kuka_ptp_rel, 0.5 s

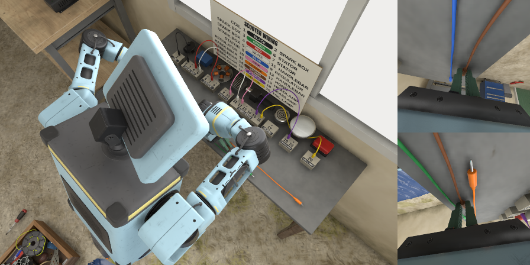R joints 107 1 -118 89 85 -101 1, 413 -90 19, 0 -62 -79, 100 -2 2, 10. L joints 111 51 -124 112 60 -94 -21, 414 407 17, 0 63 -78, -100 -1 -1, 10. Torso joints 450. Base. Camera 80 -401 1189, 23 35 -91, 70 -71 -10

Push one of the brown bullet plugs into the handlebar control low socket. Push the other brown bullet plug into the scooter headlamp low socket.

R: PTP_REL {A1 6.66, A2 14.88, A3 7.79, A4 17.03, A5 -5.03, A6 10.25, A7 22.39}
R: GRIP(0.0)
L: PTP_REL {A1 2.71, A2 4.72, A3 12.44, A4 8.15, A5 7.18, A6 6.41, A7 20.56}
L: GRIP(0.0)
